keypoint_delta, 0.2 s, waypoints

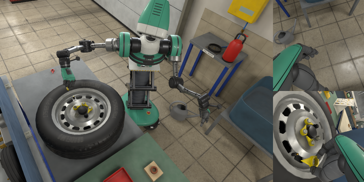R -357 914 810, -26 93 -26, 69 -1 -73, 11, tips 17 27 124, 16 62 126, 7 45 62, -10 43 56, -22 42 51. L 610 1053 686, -5 83 -56, -65 -45 -61, 96, tips 15 12 123, 21 -106 124, 4 -106 125, -13 -107 122, -28 -104 102. Base. Camera 1185, 8 74 67, 99 -11 0

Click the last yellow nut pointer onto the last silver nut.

R513503474519501478507501499t503539482i508461478m500500500r499501499l500500500 L500500500 B500500500
